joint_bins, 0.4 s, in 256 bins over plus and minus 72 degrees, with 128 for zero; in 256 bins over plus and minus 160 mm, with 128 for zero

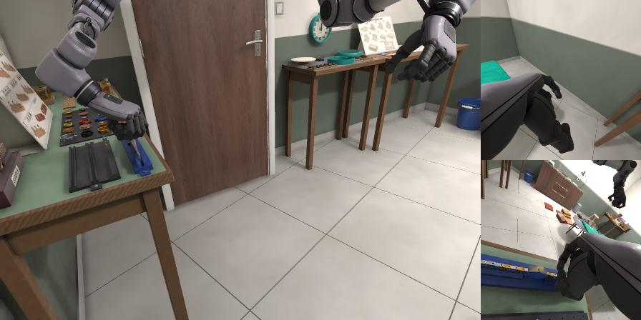R joints -11 47 90 88 -75 -88, 324 -431 912, 0 5 -100, 20 98 5, 0, tips 15 39 108, 21 51 110, 5 43 72, -11 40 64, -27 38 57. L joints 33 0 75 42 -83 -2, 608 107 1056, -28 -57 -77, -93 35 7, 32, tips 15 -14 109, 24 -79 111, 5 -43 74, -11 -40 66, -27 -38 59. Torso joints 632. Base. Camera 1064 -370 1197, -85 26 -47, 32 94 -6

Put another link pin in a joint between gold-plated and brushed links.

129 127 127 127 127 128 0 128 128 128 128 128 128 128 128 128 128 128 128 128 128 128 128 128 128 128 128 128 86 128 128 128 128 128 128 128 128 128 128 128 128 128 128 128 128 128 128 128
